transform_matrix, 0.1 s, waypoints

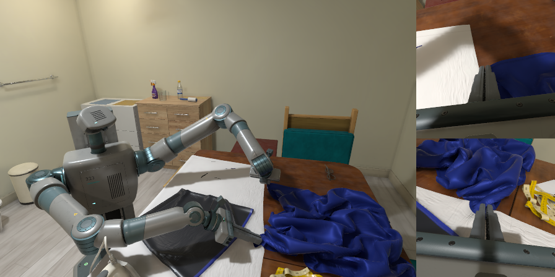R 669 455 783, 38 78 -49, 90 -44 0, 4. L 412 719 808, -46 55 -70, 77 64 0, 2. Camera 1193 14 1446, -83 41 -36, 46 89 -4
right matrix: 0.217 0.899 0.381 0.669 0.442 -0.438 0.783 0.455 0.870 -0.002 -0.492 0.783; gripper: 0.004
left matrix: -0.450 0.767 -0.458 0.412 0.538 0.642 0.546 0.719 0.712 -0.001 -0.702 0.808; gripper: 0.002

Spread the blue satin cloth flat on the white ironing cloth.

right matrix: 0.229 0.899 0.372 0.668 0.464 -0.437 0.770 0.455 0.855 -0.004 -0.518 0.784; gripper: 0.000
left matrix: -0.450 0.768 -0.455 0.418 0.546 0.640 0.541 0.725 0.707 -0.005 -0.707 0.806; gripper: 0.000
